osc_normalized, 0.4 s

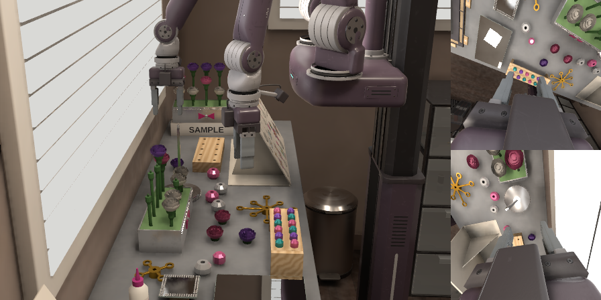R 495 -56 248, 0 10 -99, 100 0 0, 59. L 269 359 269, -1 -1 -100, 25 -97 1, 51. Base. Camera 249 1563 741, 5 -93 -35, -100 -5 0

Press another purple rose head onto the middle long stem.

[0.006, -0.565, -0.060, 0.100, 0.003, -0.010, -0.26, 0.000, 0.000, 0.000, 0.000, 0.000, 0.000, -0.09, 0.000, 0.000, 0.000]
